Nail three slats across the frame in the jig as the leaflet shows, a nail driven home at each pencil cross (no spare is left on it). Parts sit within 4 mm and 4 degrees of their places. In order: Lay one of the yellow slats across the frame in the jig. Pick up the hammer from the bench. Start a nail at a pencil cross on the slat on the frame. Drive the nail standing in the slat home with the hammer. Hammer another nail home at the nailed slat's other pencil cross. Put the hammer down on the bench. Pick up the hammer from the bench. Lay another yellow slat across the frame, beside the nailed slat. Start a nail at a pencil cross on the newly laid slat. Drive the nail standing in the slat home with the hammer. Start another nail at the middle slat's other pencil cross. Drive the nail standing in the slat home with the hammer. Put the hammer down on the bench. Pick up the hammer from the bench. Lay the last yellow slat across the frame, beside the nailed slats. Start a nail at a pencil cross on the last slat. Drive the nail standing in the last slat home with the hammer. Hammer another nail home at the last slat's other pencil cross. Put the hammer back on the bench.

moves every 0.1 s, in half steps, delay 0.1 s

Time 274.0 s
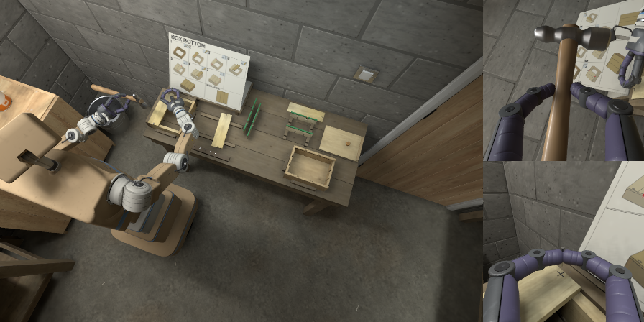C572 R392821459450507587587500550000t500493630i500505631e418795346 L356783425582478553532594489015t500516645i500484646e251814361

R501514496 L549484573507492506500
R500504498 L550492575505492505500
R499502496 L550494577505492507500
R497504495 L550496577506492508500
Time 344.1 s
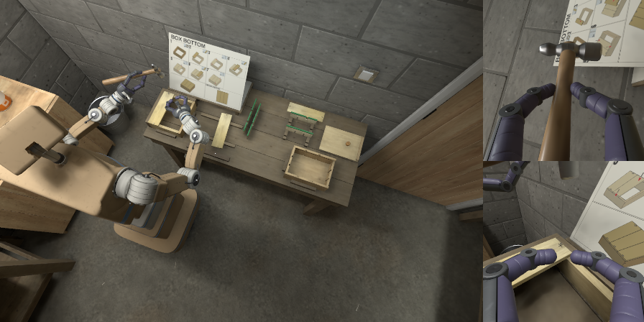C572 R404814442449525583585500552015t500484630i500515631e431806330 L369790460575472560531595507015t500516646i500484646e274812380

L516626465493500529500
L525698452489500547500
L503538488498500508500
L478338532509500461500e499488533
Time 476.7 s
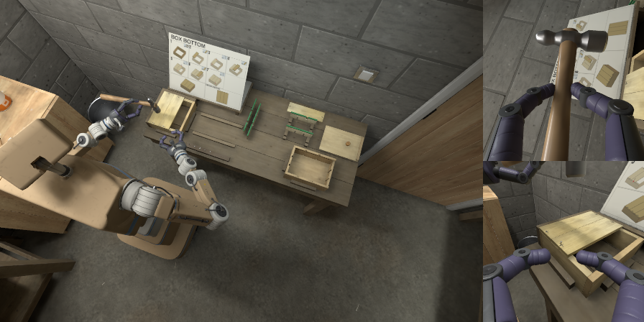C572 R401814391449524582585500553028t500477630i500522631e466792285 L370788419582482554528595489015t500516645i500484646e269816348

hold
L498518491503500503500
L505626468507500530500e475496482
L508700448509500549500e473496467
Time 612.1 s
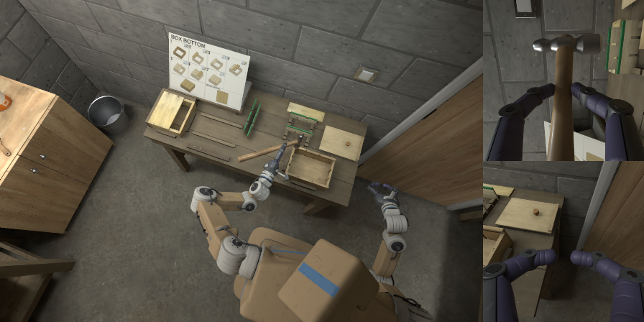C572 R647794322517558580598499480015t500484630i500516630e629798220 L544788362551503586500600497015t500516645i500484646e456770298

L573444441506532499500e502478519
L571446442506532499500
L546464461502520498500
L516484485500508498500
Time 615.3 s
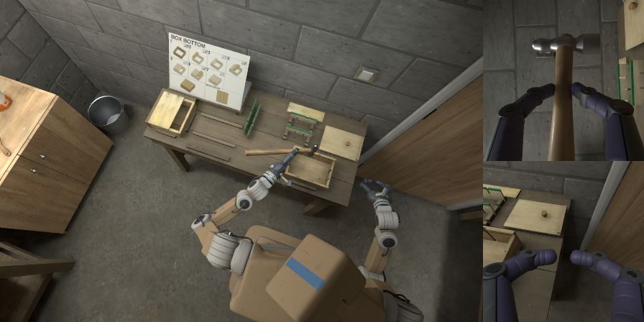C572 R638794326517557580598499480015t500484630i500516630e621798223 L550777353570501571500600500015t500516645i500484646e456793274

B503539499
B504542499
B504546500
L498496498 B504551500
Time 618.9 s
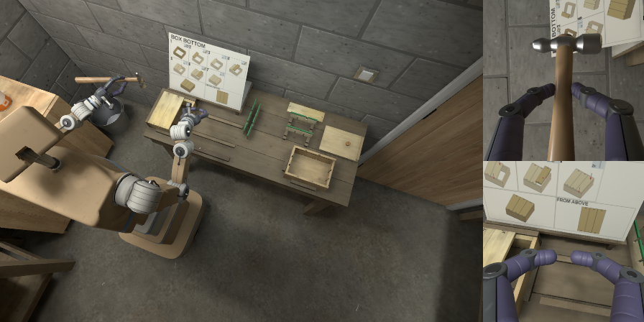C572 R440794415518558580598499479015t500484630i500516630e422798313 L353777443571501570500600500015t500516645i500484646e257793365

hold
hold
hold
hold
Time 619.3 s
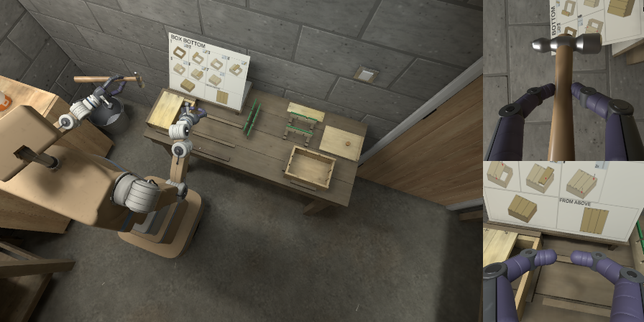C572 R440794416518558580598499479015t500484630i500516630e420798314 L352777444571501570500600500015t500516645i500484646e255793366

hold
R500498498 L500498498
R500508498e485512505 L500506498e507516497
R500526498e470530505 L501522496e512536491
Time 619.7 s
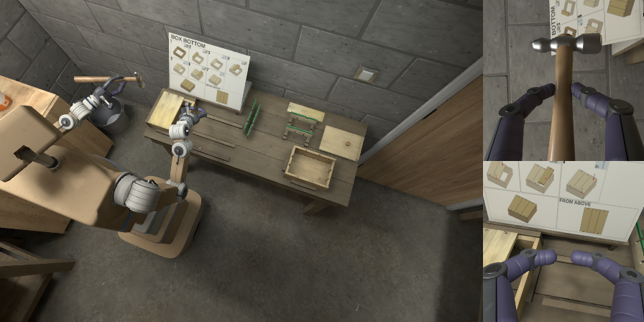C572 R440794416518557580598499479015t500484630i500516630e420798314 L352777444571500570500600500015t500516645i500484646e255793366

R499542496e470542503 L499538496e513548489
R499548496e475544502 L501546496e513552487
R500546498e478542505 L500546498e513550489
R502542498e480540508 L500540498e512548492
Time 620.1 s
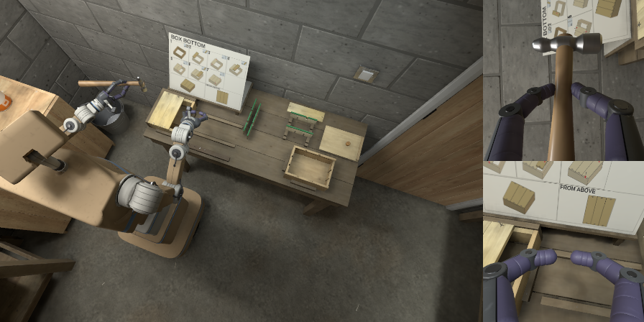C572 R439804416517558580598500479015t500484630i500516630e413806314 L352787444571501570500600500015t500516645i500484646e257802363

R503532497e487538511 L500530498e511546496
R501516496e494530515 L501514496e510538500
Re499512512 Le508518500
hold
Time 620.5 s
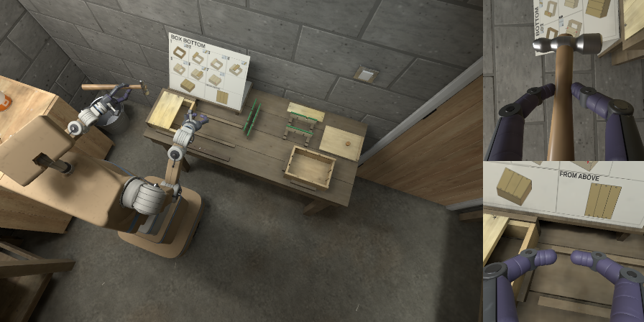C572 R439810416518557580598500479015t500484630i500516630e409814316 L352793444571500570500600500015t500516645i500484646e259812362

hold
hold
hold
R500498498e511500498
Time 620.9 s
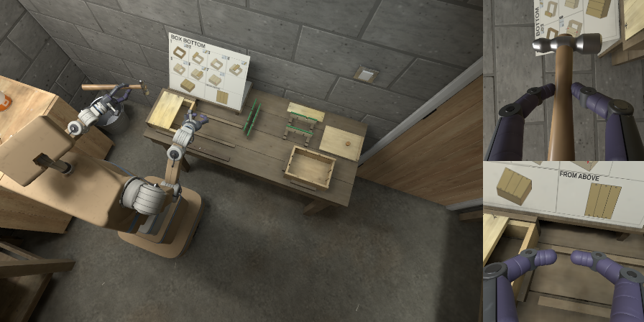C572 R439810416518558580598499479015t500484630i500516630e409814316 L352793444571500570500600500015t500516645i500484646e260812361

Re526502494
Re535502492
Re534500494
Re533498497
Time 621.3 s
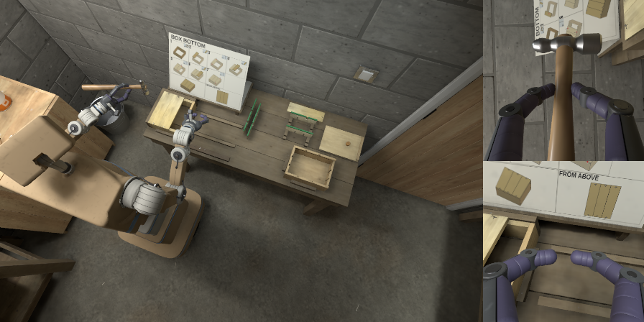C572 R440810416518558580598499478015t500484630i500516630e415815314 L352793444571501570500600500015t500516645i500484646e260812361

Re534496502
Re538494505
R498498500e537490507
R490500508506490501500e504494509
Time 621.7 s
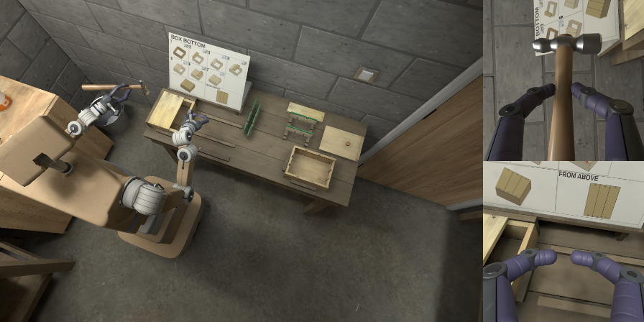C572 R440810416519557580598499478015t500484630i500516630e424814313 L352793444571501570500600500015t500516645i500484646e260812361

R479504518510478502500e466502515
R473506520514472503500e463502518
R472504522514470503500e486498515
R474506523514470503500
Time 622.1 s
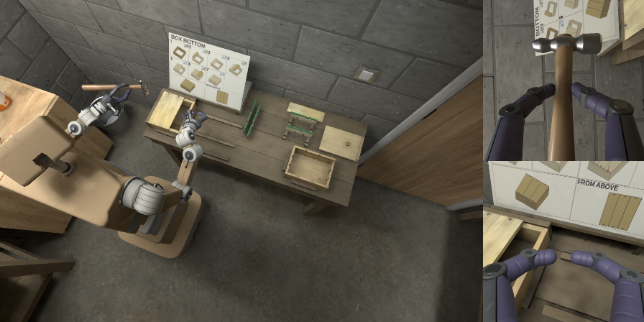C572 R435811420504551586600501494015t500484630i500516630e422814315 L352793444571501570500600500015t500516645i500484646e260812361

R476504523514470503500 L500496498
R474504523516472504500
R474504523516472504500
R474504523514470503500
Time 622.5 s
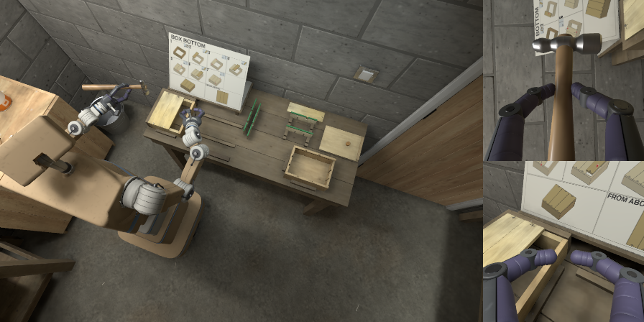C572 R429813426484542590599503516015t500484630i500516630e424812317 L352793444571501570500600500015t500516645i500484646e260812361

R476502523514470503500
R476504523514472503500
R474504525514472503500
R474504525514472501500
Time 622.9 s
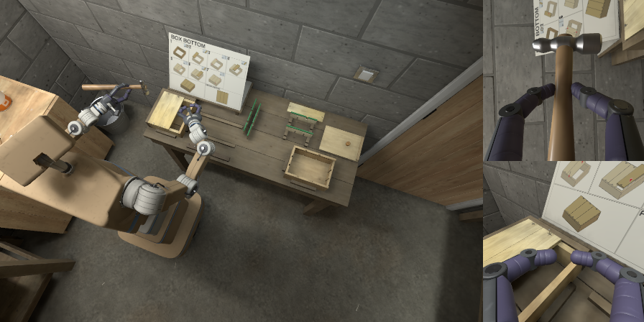C572 R423814432464532588593502537015t500484630i500516630e429810322 L352793444571501570500600500015t500516645i500484646e260812361

R476502523514472501500
R485500513510482502500
hold
hold
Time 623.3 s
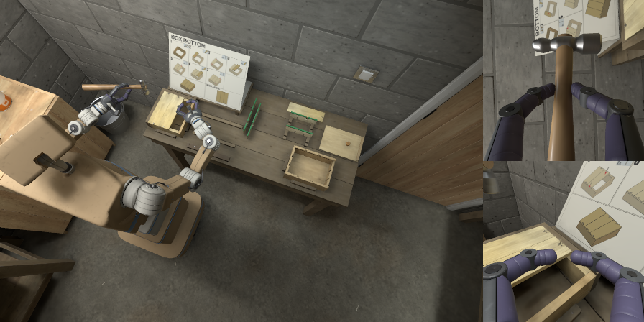C572 R418815436450524583585500552015t500484630i500516630e434805328 L352793444571501570500600500015t500516645i500484646e260812361

R498498498500500500500
hold
R500496498 L512494503500502498500
L542488516504504493500
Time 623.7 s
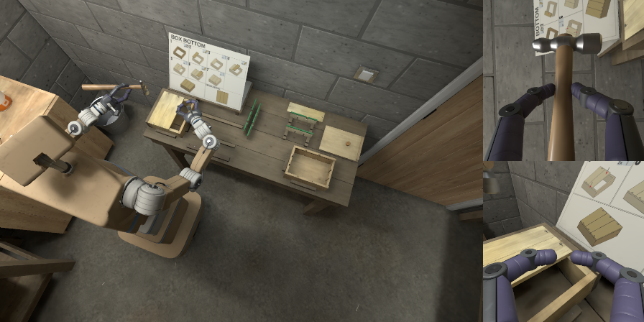C572 R418815436449524583585500552015t500484630i500516630e434805328 L353793444571500570500600500015t500516645i500484646e260812362

L566482525507506489500
R500498498 L576480528507508489500
L576480528505508489500
L576480528505508489500
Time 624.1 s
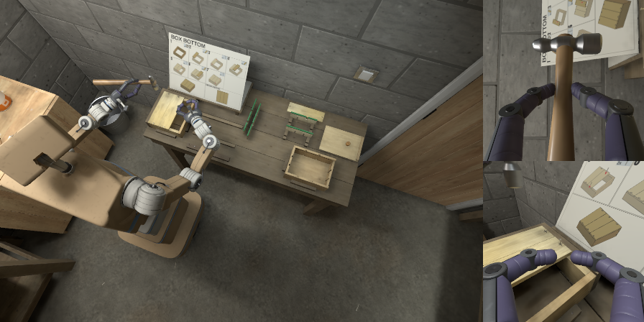C572 R418815436450524583585500552015t500484630i500516630e434805328 L368790451575492566508600504015t500516645i500484646e274812369

L576480528507508489500
L576480528507508489500
L563482523504508491500
L535488510
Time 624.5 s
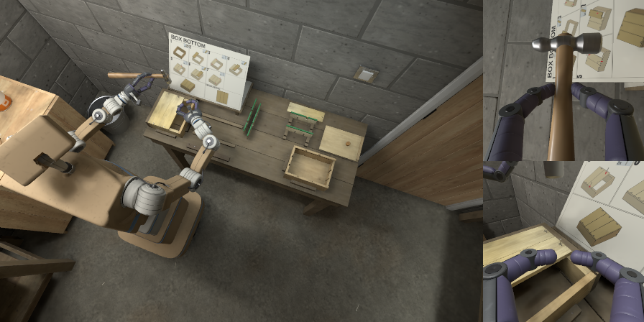C572 R418815436450524583585500552015t500484630i500516630e434805328 L383787456577484562514599507015t500516645i500484646e285810375

hold
L497494497500500498500
hold
hold
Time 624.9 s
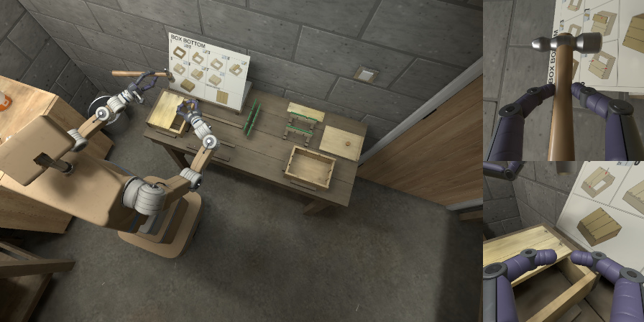C572 R418815436450524583585500552015t500484630i500516630e434805328 L385786457578483561516598507015t500516645i500484646e289808378

L500496500
hold
hold
L499504496500500502500
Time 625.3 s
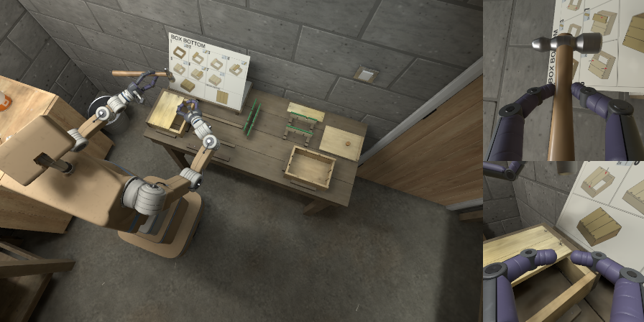C572 R418815436450524583585500552015t500484630i500516630e434805328 L386786457578483561516598507015t500516645i500484646e289808378

L510602474500500525500t500474487i500539475
L522708450499500551500
L507580477499500520500
L484358527502500466500
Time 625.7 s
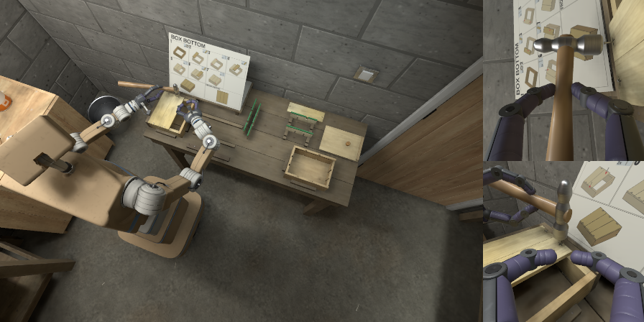C572 R418815436450524583585500552015t500484630i500516630e434805328 L388813451580501561494600506015t500517646i500485645e288810374

L478312542502500455500t500471485i500535479
L488418516
L507586477499500520500
L524708448499500551500
